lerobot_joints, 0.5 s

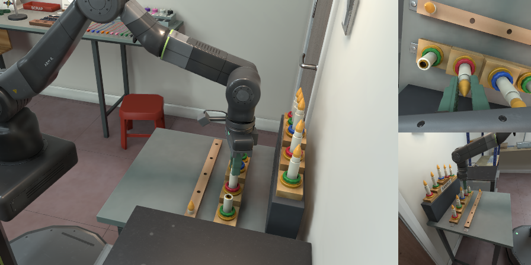R joints 76 56 53 0 71 -14, 153 -653 117, 0 -1 -100, 88 47 0, 17. Torso joints 420. Base. Camera -545 -816 680, 78 30 -54, 38 -93 4
{"j1.pos": 76.2, "j2.pos": 55.6, "j3.pos": 52.9, "j4.pos": 0.0, "j5.pos": 70.9, "j6.pos": -14.0, "grip.pos": 15, "t1.pos": 419.8, "forward.pos": 0.0, "left.pos": 0.0, "turn_left.pos": 0.0}

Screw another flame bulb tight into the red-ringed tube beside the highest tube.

{"j1.pos": 76.1, "j2.pos": 55.6, "j3.pos": 53.1, "j4.pos": -0.1, "j5.pos": 70.8, "j6.pos": 50.1, "grip.pos": 13, "t1.pos": 419.8, "forward.pos": -0.2, "left.pos": 0.2, "turn_left.pos": 0.0}
